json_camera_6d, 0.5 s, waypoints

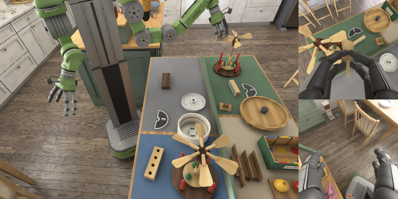R -419 32 802, -32 92 24, -79 -40 47, 126, tips 18 -74 147, 18 74 147, -18 74 147, -18 -74 147. L 474 -411 1070, 50 77 39, -56 63 -53, 0, tips 18 7 146, 18 -6 146, -18 -11 147, -18 11 147. Base. Camera 839, -8 -70 -71
{"right": {"position": [-0.419, 0.032, 0.802], "rotation": [-0.531, 0.041, -0.846, -0.786, -0.397, 0.474], "gripper": 0.126, "thumb": [0.018, -0.074, 0.147], "index": [0.018, 0.074, 0.147], "middle": [-0.018, 0.074, 0.147], "ring": [-0.018, -0.074, 0.147]}, "left": {"position": [0.474, -0.411, 1.070], "rotation": [0.659, -0.048, -0.751, -0.561, 0.634, -0.532], "gripper": 0.000, "thumb": [0.018, 0.007, 0.146], "index": [0.018, -0.006, 0.146], "middle": [-0.018, -0.011, 0.147], "ring": [-0.018, 0.011, 0.147]}, "base": [0.000, 0.000, 0.000]}

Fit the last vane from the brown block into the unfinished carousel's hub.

{"right": {"position": [-0.420, 0.031, 0.802], "rotation": [-0.531, 0.040, -0.847, -0.786, -0.397, 0.474], "gripper": 0.126, "thumb": [0.018, -0.074, 0.147], "index": [0.018, 0.074, 0.147], "middle": [-0.018, 0.074, 0.147], "ring": [-0.018, -0.074, 0.147]}, "left": {"position": [0.627, -0.444, 1.077], "rotation": [0.439, -0.123, -0.890, -0.700, 0.574, -0.424], "gripper": 0.000, "thumb": [0.018, 0.005, 0.145], "index": [0.018, -0.003, 0.144], "middle": [-0.018, -0.004, 0.145], "ring": [-0.018, 0.003, 0.144]}, "base": [0.000, 0.000, 0.000]}
